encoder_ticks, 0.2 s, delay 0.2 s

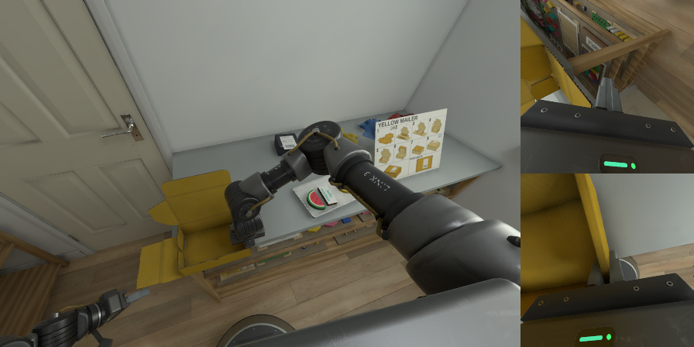R joints 82 -1 -118 103 -66 -26 6, 431 -25 851, 21 2 -98, 11 -99 0, 9. L joints 37 72 -107 107 13 0 -66, 343 339 785, 44 -57 -69, -9 74 -67, 0. Torso joints 816. Base. Head -11 46. Camera 129 -16 1513, 68 -13 -72, -19 -98 0
2982,2042,706,3215,1299,1757,2121,9,2469,2865,834,3271,2190,2045,1292,0,816,0,0,2048,1921,2574

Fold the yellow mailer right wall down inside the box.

2982,2041,706,3215,1298,1758,2122,4,2475,2864,837,3270,2182,2044,1296,0,816,0,0,2048,1921,2574
